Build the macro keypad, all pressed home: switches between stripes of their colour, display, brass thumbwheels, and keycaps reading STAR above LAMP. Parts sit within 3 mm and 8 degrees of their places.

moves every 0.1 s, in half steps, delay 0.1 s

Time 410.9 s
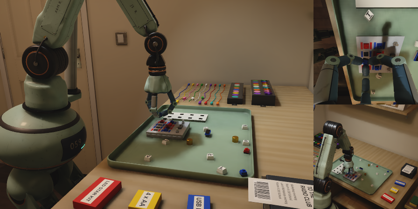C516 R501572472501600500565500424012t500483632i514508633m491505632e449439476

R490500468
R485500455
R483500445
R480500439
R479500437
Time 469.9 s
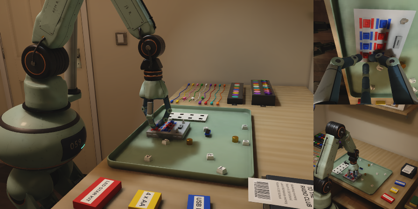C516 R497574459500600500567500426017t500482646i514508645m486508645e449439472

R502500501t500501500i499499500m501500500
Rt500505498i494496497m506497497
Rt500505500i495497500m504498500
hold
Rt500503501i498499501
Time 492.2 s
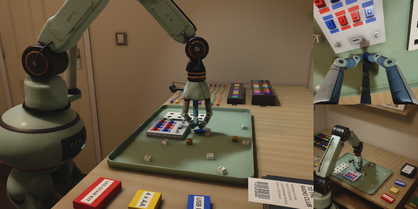C516 R532577460500600500590500544014t500485647i513508647m487508647e469455472

Rm500499500
R500500500500502500500t500494500i505502500m495502500
R502502501500508500500
R500504503500514500500
R502508504500518500500
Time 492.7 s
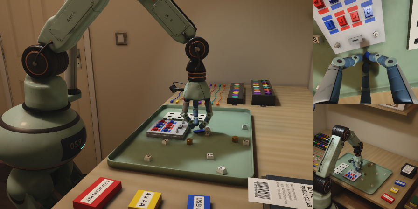C516 R532577460500600500591500542020t500481647i516509647m485509647e469455472

R500512503500516500500
R500518503
R500520500
R500516500
R500510500t500502500i498499499m501499499
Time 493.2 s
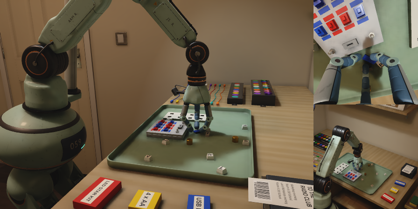C516 R532581461500600500595500532025t500479647i518510647m483510647e471457472

Rt500504499i494497498m506497498
Rt500504500i496498500m503498500
Rt500502499i496498498m504498498
Rt500503499i495498498m504498498
Rt500504499i494497498m506497498
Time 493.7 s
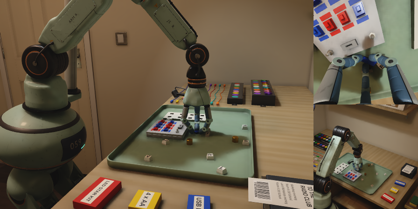C516 R532582461500600500595500532017t500483646i515508647m485508646e472457471

hold
Ri495498498
Rt500502499m505498498
R498502496502496501500
R496502489502492501500t500501499i497499498m503499498
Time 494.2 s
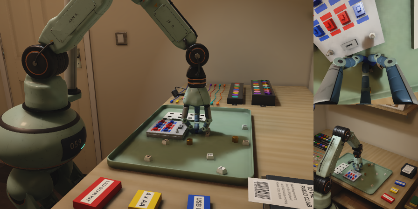C516 R532582461500600500594500533014t500485646i513507646m487507646e472457471

R495502481500486500500
R492502475500482500500i495498498m504499498
R490500468500484500500t500502499
R488500464m505498498
R489502466500508500500
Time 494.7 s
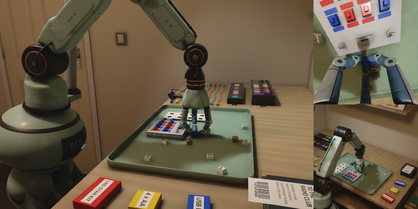C516 R530582455500600500589500545014t500485645i514507646m487507645e471457469

R494502467500526500500
R503500471500548500500
R510500472500564500500
R517502476500574500500t500501500i495499498m503499499
R524502481497576500500m504499499
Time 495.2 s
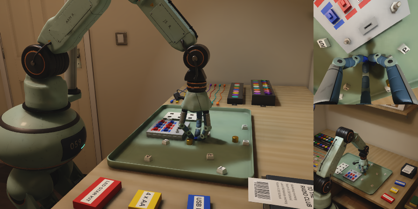C516 R530582446500600501600500506014t500485645i514507646m487507645e471458465

R528502482497568500500i494499498
R531502481500556500500t500502499
R532502483501544498500i494500498
R531502484500532500500
R530502486500522500500i495500498m505499498
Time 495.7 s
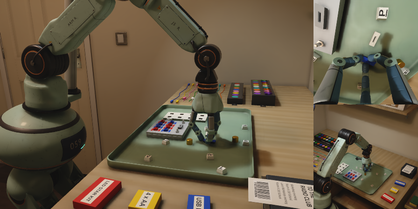C516 R538582441500600500588500453014t500484646i513507646m487507646e474463462

R526502487498514499500
R518502491498508499500
R511502496500504500500i497499499m503499499
Rt500501500i499500500m501500500
Rt500499500i501501500m499501500
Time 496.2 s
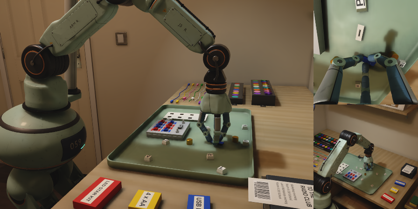C516 R543582439500600500583500444014t500485646i513507646m487506646e477467461

Rt500496500i503502500m497502500
Rt500495500i503502500m496502500
Ri503502500m497502500
Rm497502500
Ri502502500m498502500
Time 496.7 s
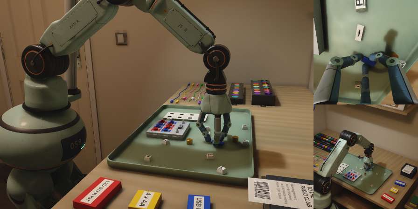C516 R543582439500600500583500444023t500480646i517509646m483509646e477467461

Rt500498500i502502500
R500498500t500498501m499502501
R500494500t500497501i503502501m498502501
R500486500
R500480500t500495500i504503501m496503500
R500478500500502500500t500496500m496502500
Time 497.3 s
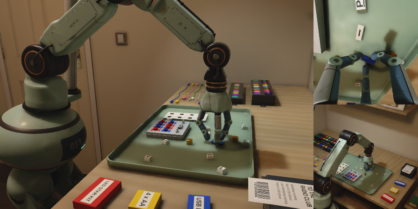C516 R543580439500600500583500444031t500476647i520512647m480512647e477466461

R500480500500506500500t500494500i505503500m494503500
R503484500500518500500t500489500i510505500m490505500
R506492502500536500500
R507498504500560500500m494504500
R509500505500578500500t500498500
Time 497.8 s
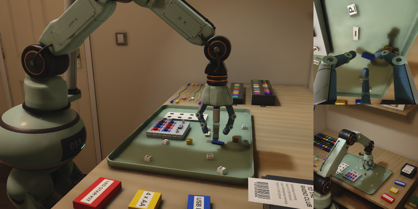C516 R544576439500600500570500428054t500464647i530517647m470517647e475464462

R512500505500588500500
R512500505500594500500
R510500503498594499500
R510500503498594499500
R509502505500584500500
